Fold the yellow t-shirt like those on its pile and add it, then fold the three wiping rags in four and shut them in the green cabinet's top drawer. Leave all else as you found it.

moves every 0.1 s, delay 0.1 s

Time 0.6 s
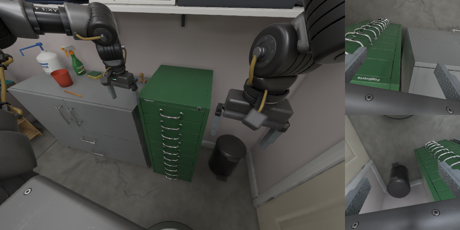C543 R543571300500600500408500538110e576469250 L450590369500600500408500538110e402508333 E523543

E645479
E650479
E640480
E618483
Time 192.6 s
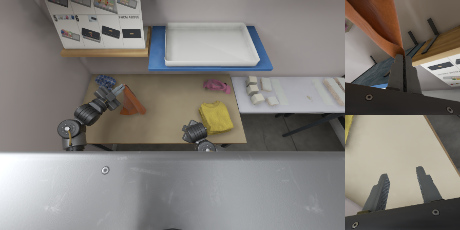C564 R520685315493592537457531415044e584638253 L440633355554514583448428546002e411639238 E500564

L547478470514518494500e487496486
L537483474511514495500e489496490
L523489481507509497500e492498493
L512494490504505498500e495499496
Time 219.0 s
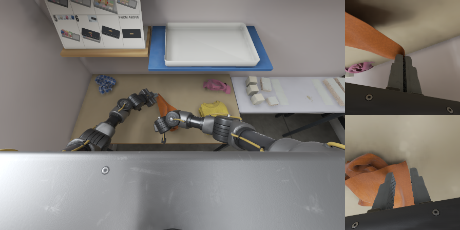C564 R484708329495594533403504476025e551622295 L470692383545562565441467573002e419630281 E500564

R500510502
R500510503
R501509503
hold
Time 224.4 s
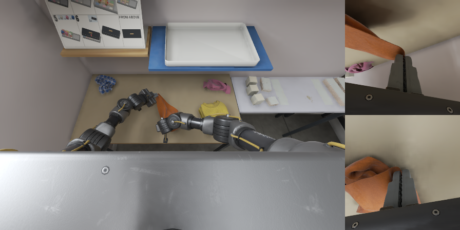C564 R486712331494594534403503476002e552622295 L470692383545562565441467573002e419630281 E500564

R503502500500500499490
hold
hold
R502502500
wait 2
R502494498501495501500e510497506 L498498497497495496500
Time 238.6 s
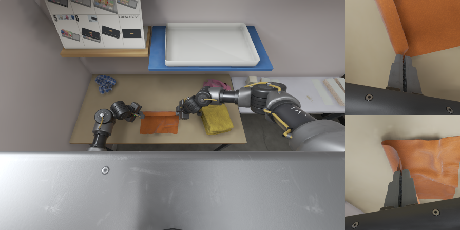C564 R505693345466592521496521402001e583600315 L446694345524590536446543427002e418639255 E500564

R500513482496499498500 L500512482495504503500
R499512482496500498500 L499512482495504503500
R499512481497500499500e496505497 L499513481495504503500
R500512480497500499500e496505497 L500512481495503503500
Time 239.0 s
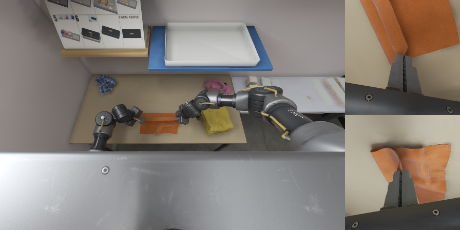C564 R505697339468593517497517401001e582602314 L446697339522593530442537428002e418639253 E500564

R500512481497499498500e496506497 L500512481495503503500
R500511484497499498500e496507496 L500511485495503503500e498500499
R500510487497499499500 L500511488495503502500e497500501
R500510489497499499500 L500510490496502502500
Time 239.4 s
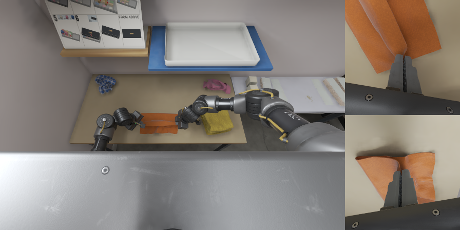C564 R505702332470594513498514401001e580604313 L446702333520595523437530428002e418639252 E500564

R500511488497499499500 L500510489496502501500
R500510488498500498500 L500509488496502501500
R501509488498500499500 L500509489496502501500
R500509488498500499500 L500510489496502502500
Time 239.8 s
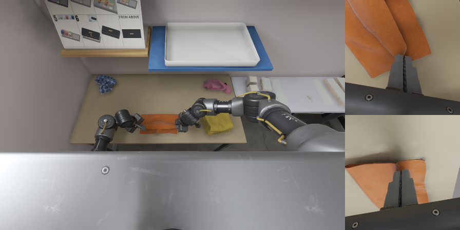C564 R505706327471595510499510401001e578607311 L446706328519597517435525428002e418639252 E500564

R500510489497499499500 L500510489496502502500
R500510489 L500510489496502502500
R500509490498500499500 L500509489496502501500
R500506492499500499500 L500506493
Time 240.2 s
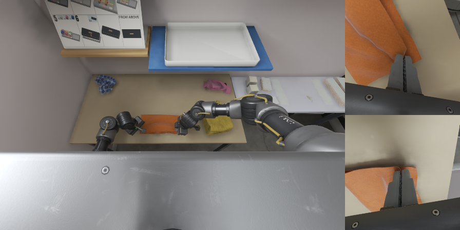C564 R505709323472596507500507400001e577609309 L446709324517598512433520429002e418639251 E500564

hold
hold
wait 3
R500500500500500500528 L500500500500500500534
hold
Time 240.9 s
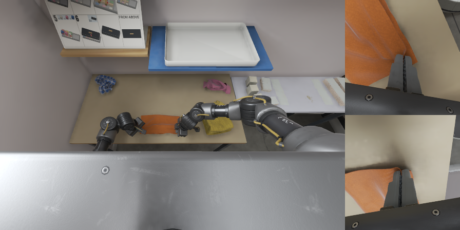C564 R505710322473596506500507400001e577610309 L446710323517598510432519429002e418639251 E500564

hold
hold
hold
hold
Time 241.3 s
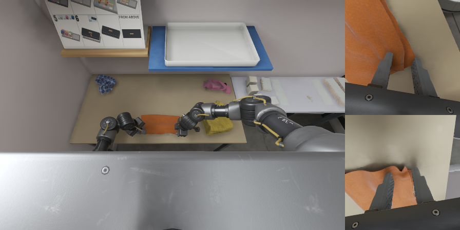C564 R505711322473596506500507400029e577610309 L446711323517598510432519429036e418639251 E500564

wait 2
R500498499 L500498499
R500495498 L499495498501501501500
R501492497 L498493497
R501491496 L498492496502501501500
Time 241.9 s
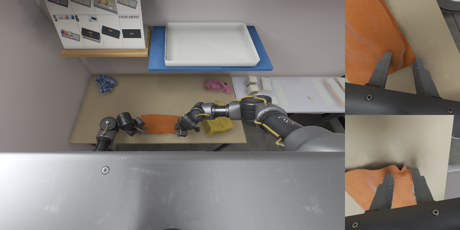C564 R505709321473596506500507400029e577609309 L446709323516598511431519430036e418639250 E500564

R501492496500501501500 L498492496
R501492497 L499491497502500501500
R504489496501502501500 L498491500502502502500
R511483495503503501500 L499491503504507504500
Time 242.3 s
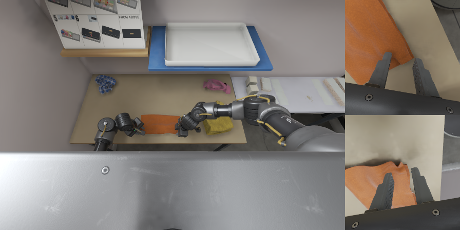C564 R506706320472596507499507400029e580608309 L445706322515598513431520431036e418640248 E500564

R517479493504505502500e529491499 L497491505505511505500
R520477494504505502500e532490498 L498490507506512506500
R520477493503506502500e532490496 L497489507506512506500
R520477493503506502500e531492494 L498489508506512506500
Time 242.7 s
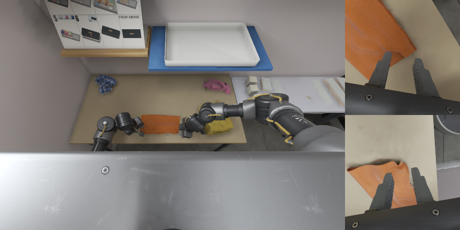C564 R512697318471595514492512401029e591605308 L444702324510598518420519443036e414639249 E500564

R520477493503506502500 L497490508506512506500
R520477493504505502500 L497490508506512506500
R522479493503506502500 L498492508505512506500
R527482492502506501500 L500496509503514506500
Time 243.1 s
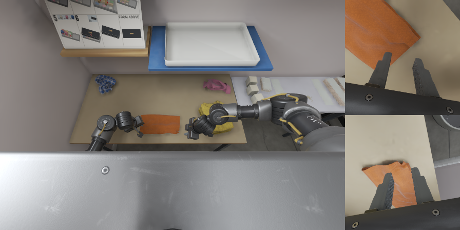C564 R520689315469593520484516403029e603602305 L443698327506597524411516458036e408637250 E500564

R531485491500507500500 L502500510501516506500
R533487490500507500500 L502501511501516506500e490493521
R533488490500507500500 L503502510501516506500
R534488489500507500500 L503502510501516507500
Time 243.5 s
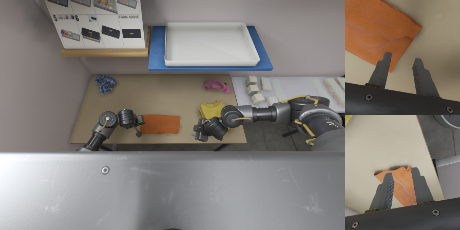C564 R532683312471593523475516405029e615598300 L444699331503597525403509477036e404635257 E500564

R534487489500507499500e529484486 L502502509500516507500
R533487490500507499500 L502501509500516506500
R526489492499506500500 L502501508500513505500
R515494496
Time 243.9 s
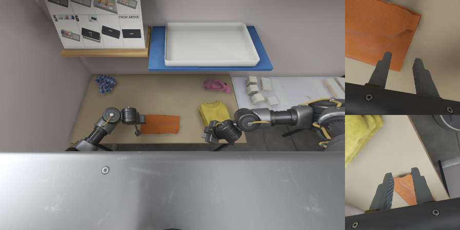C564 R543679308474593526468517407029e623594296 L445699334500597525400502495036e403633263 E500564

R505498499500501500500
hold
hold
L501509501500500498500
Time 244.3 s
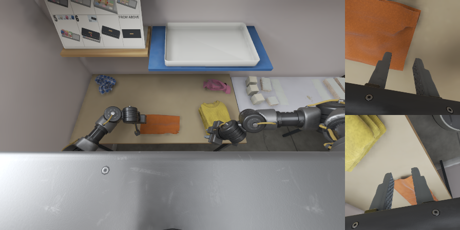C564 R546678308474593526466516407029e626592293 L445700335500597525400500499036e402633265 E500564

L501518503500500497500
L501524505500499497500
L501523505501499497500
L500518504
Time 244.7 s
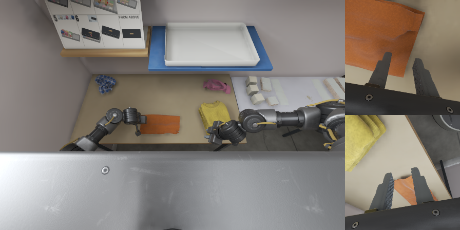C564 R546678308474593526466516407029e626592293 L446707336503597525400504498036e401632266 E500564

L499512502
L500507501
L500506501
L500507501
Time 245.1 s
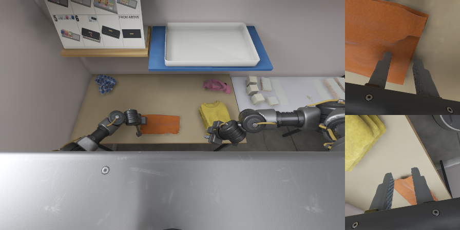C564 R546678308474593526466516407029e626592293 L446711337504597526400504498036e401631267 E500564

L500507501
hold
hold
hold
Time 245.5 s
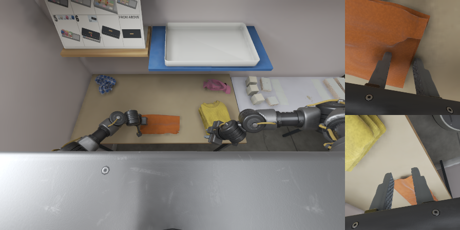C564 R546678308474593526466516407029e626592293 L446712337504597526400504498036e402631268 E500564

hold
L501501500500500500497
hold
L502501500
L501502500500499500497
hold
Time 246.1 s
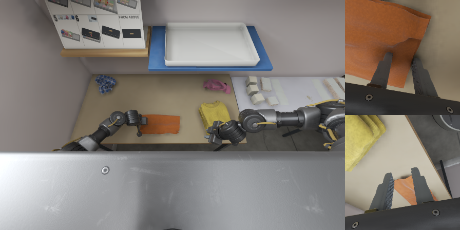C564 R546678308474593526466516407029e626592293 L446712337504597526400504498033e402631267 E500564

L501501500499500500497
L502501500
L502502500500500500497
hold
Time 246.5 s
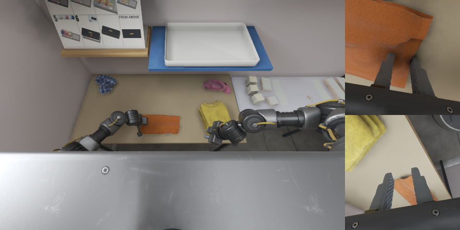C564 R546678308474593526466516407029e626592293 L446712337504597525400505498026e402632268 E500564

L501501500500500500497
L502502500
L501502500500500500497
L502501500
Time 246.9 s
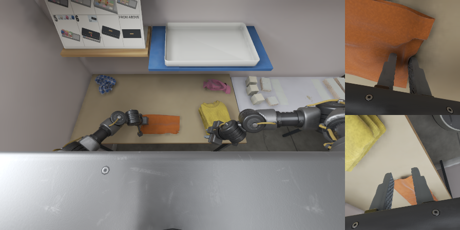C564 R546678308474593526466516407029e626592293 L447712337504597526400505498018e403632268 E500564

L501502500500500500497
R499500500 L502502500
L501502500500500501497
L502502500
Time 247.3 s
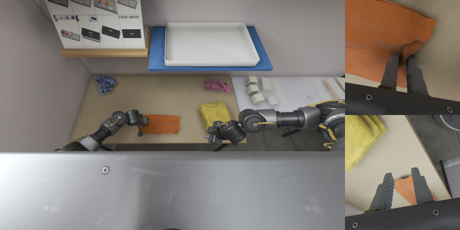C564 R546678308474593526466516407029e626592293 L448712338504597526400505498015e403632268 E500564

L501502500500500500497
L502502500
L502502499499500500497
hold
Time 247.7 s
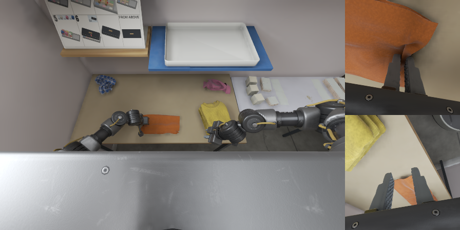C564 R545678308474593526466516407029e626592293 L448712338504597526400505498009e403632268 E500564

L503502499500500500500
hold
L503502499
L503502499500500499508
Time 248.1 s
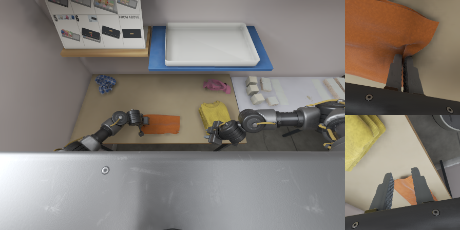C564 R545678308474593526466516407029e626592293 L449712338504597526400504498005e403632268 E500564

hold
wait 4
L502502499499500500490
hold
hold
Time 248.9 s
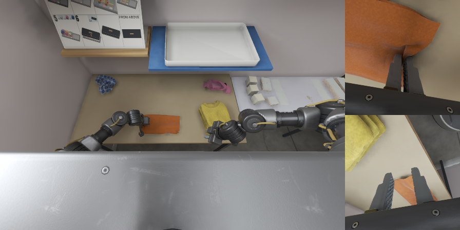C564 R545678308474593526466516407029e626592293 L449712338504597526400504498006e404632268 E500564

hold
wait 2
L505497499
L509491499500501499500
L512487500
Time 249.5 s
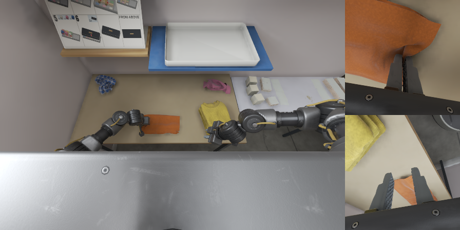C564 R545678308474593526466516407029e626592293 L450711337504597525400505498004e404632268 E500564

L511485500500501500500
L511485499500501500500
L511485500e504500502
L512486500501501499500
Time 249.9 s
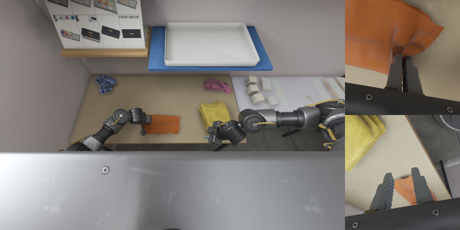C564 R545678308474593526466516407029e626592293 L454706337505597525400505499004e406633268 E500564

L514487501502501499500
L515488499502501499500
L516488499502500499500
L515488499502500499500
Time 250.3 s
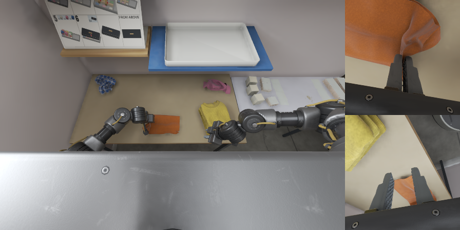C564 R545678308474593526466516407029e626592293 L460701337507596528400507501004e408633267 E500564

L515488500502500499500
L515488500502500499500
L514488500502500499500
L509492500
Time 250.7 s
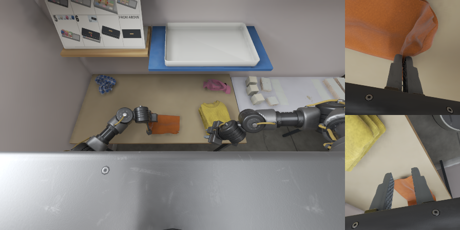C564 R545678308474593526466516407029e626592293 L465697337508595530400508501004e410634267 E500564

L504496500
hold
hold
hold
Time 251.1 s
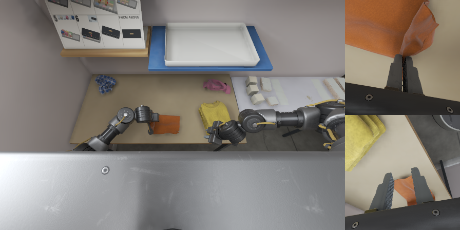C564 R545678308474593526466516407029e626592293 L466695337508595531400508501004e411635267 E500564

hold
L506498499501500500500
L513497499
L518496499
L518495500500500499500
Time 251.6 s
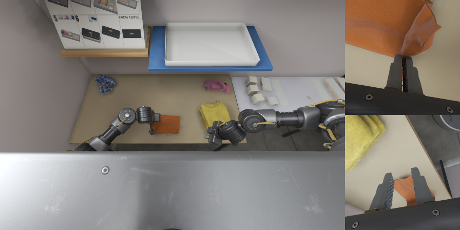C564 R545678308474593526466516407029e626592293 L469695337508595532400508501004e412635267 E500564

L518495499
L518496499501500499500
L517501499
L517505499
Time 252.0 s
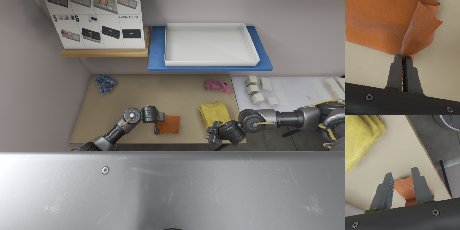C564 R545678308474593526466516407029e626592293 L476693337509594532400509501004e416635268 E500564

L517508499500501499500
L517508499501501499500
L516509499
L517509499
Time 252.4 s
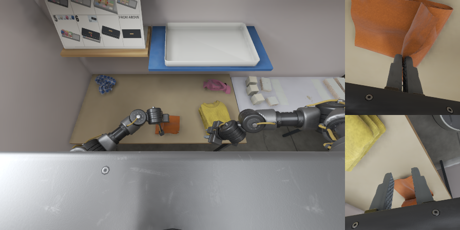C564 R545678308474593526466516407029e626592293 L482696336510594533401510501004e418634271 E500564

L517509499
L517509499500500499500
L516510499
L516511500
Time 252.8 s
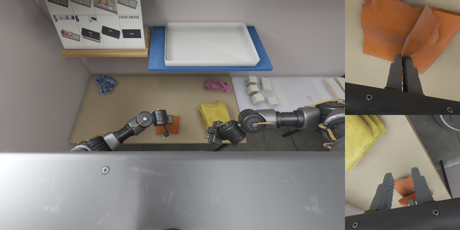C564 R545678308474593526466516407029e626592293 L489700336510594533401511501004e421634274 E500564

L515512499e510497510
L515512499
L515512499
L516512499
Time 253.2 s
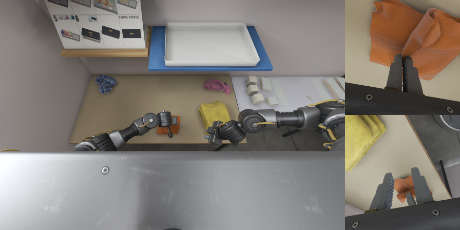C564 R545678308474593526466516407029e626592293 L494704336511594533401511501004e425633277 E500564

L516513499
L515512499
L510508499
hold
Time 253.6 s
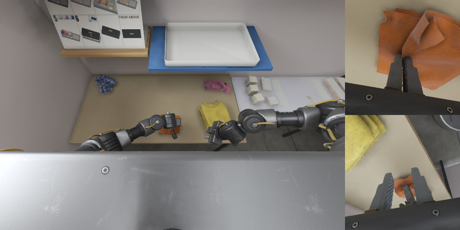C564 R545678308474593526466516407029e626592293 L500709336511594533401511501004e431632279 E500564

L500500500
hold
hold
hold
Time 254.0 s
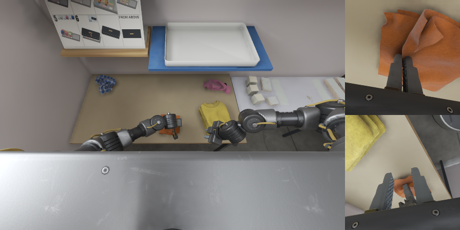C564 R545678308474593526466516407029e626592293 L501709336511594533401511501004e433632279 E500564

L502500500499501500524
L503500500
L504500500
L504500500
L505500500
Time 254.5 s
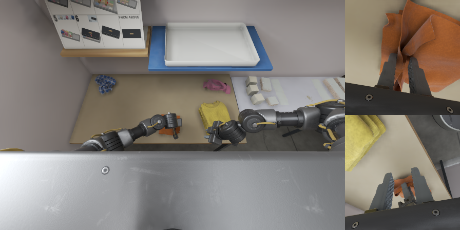C564 R545678308474593526466516407029e626592293 L502709336511594532401511502028e434632280 E500564

L505500500
L505500499
L505500499
L505500499
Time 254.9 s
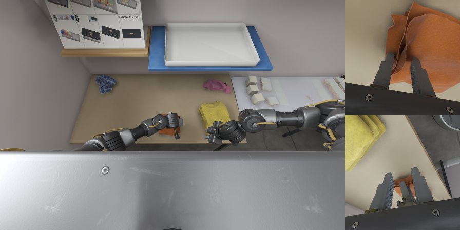C564 R545678308474593526466516407029e626592293 L503709336511594532401511502028e435632280 E500564

L506500499
L508500499501500499500
L511500499
L512500499
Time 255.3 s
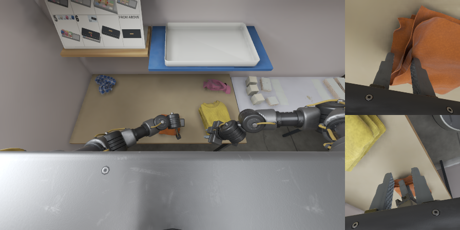C564 R545678308474593526466516407029e626592293 L506709335511594532401511502028e437632280 E500564

L513500499500500499500
L512500499
L513500500501500499500
L513499500501500499500
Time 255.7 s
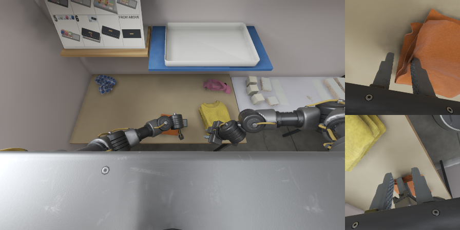C564 R545678308474593526466516407029e626592293 L511709335513594533401513502028e441631281 E500564

L512499499
L509494499500500499500
L506488500
L502485501
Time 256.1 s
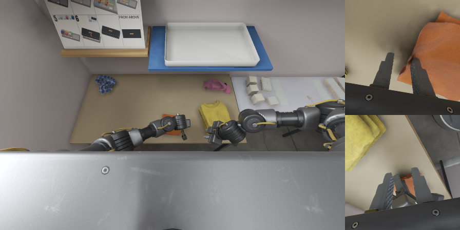C564 R545678308474593526466516407029e626592293 L515708335514593534401514502028e443631281 E500564

L500484500
L491485498500500501500
L481486496500500502500e480503497
L473487495500499503500
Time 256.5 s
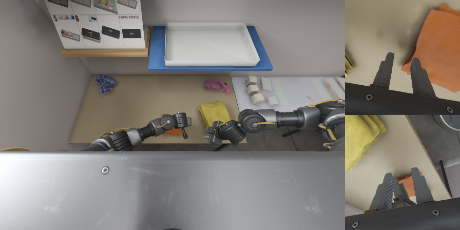C564 R545678308474593526466516407029e626592293 L515703335514593534401514502028e442631280 E500564

L472487496
L472487496500499502500
L474488496500500503500
L482492497
